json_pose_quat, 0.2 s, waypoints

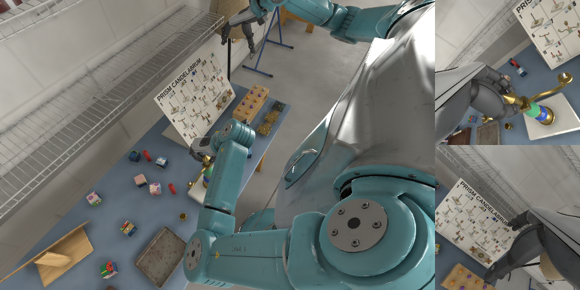R 479 -316 417, 0 0 -100, 100 0 0, 96, tips 15 -12 123, 21 106 124, 4 106 125. L 390 55 234, 0 0 -100, -98 -21 0, 20, tips 15 -28 124, 24 -63 125, 6 -62 125. Base. Camera 145 347 875, 31 -46 -83, -85 -52 -3
{"right": {"position": [0.479, -0.316, 0.417], "rotation": [0.001, 0.707, 0.708, 0.001], "gripper": 0.096, "thumb": [0.015, -0.012, 0.123], "index": [0.021, 0.106, 0.124], "middle": [0.004, 0.106, 0.125]}, "left": {"position": [0.390, 0.055, 0.234], "rotation": [0.001, -0.777, 0.629, -0.001], "gripper": 0.020, "thumb": [0.015, -0.028, 0.124], "index": [0.024, -0.063, 0.125], "middle": [0.006, -0.062, 0.125]}, "base": [0.000, 0.000, 0.000]}

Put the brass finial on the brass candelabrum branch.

{"right": {"rotation": [0.000, 0.707, 0.707, 0.000]}, "left": {"position": [0.391, 0.054, 0.232], "rotation": [0.003, -0.480, 0.877, 0.000], "gripper": 0.005, "thumb": [0.016, -0.039, 0.121], "index": [0.023, -0.055, 0.123], "middle": [0.006, -0.058, 0.123]}}
